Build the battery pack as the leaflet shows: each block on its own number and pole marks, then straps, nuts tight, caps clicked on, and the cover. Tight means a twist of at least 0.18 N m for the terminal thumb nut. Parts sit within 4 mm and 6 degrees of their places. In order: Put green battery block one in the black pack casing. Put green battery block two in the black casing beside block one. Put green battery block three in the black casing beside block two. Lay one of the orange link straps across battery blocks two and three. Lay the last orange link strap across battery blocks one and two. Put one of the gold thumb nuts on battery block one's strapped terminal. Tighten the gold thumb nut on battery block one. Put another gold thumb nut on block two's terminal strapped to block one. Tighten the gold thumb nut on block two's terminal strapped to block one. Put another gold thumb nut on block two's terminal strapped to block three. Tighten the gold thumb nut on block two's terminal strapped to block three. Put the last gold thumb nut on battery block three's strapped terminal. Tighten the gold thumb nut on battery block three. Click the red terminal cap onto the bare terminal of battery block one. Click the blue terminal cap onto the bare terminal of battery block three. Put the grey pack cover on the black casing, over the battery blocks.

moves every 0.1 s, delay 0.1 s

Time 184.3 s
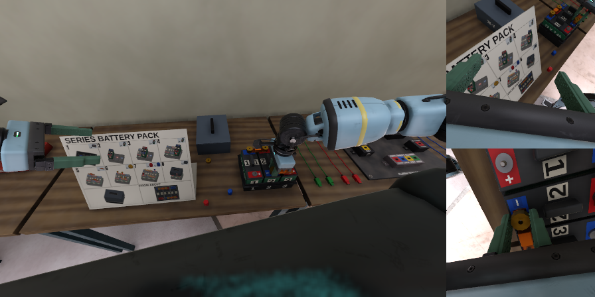C549 R547625333500600500504500600026e613539308 L415571320565558550561500421110e358568224

R500499500500546501508
R500499500500509500500
R500499500500469500500e499497500
R500500500500450499500
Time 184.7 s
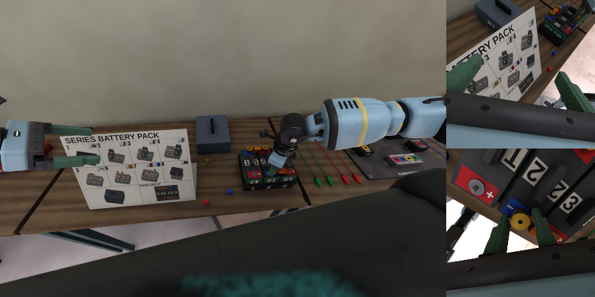C549 R547625333500600500554500584034e613540308 L415571320565558550561500421110e357568225

R500500500500446499500
R500501499500446499500e499497501
R500500500500446500500
R500500500500446500500
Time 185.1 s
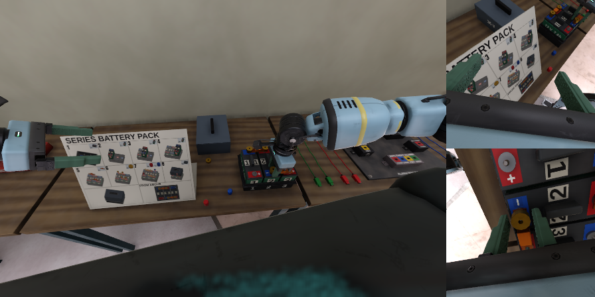C549 R547625333500600500480500598034e613538308 L415572321565558550561500421110e358568225

R500500500500454499483e499497501
R500500500500491500500
R500500500500531500500
R500500500500550501500e499501500
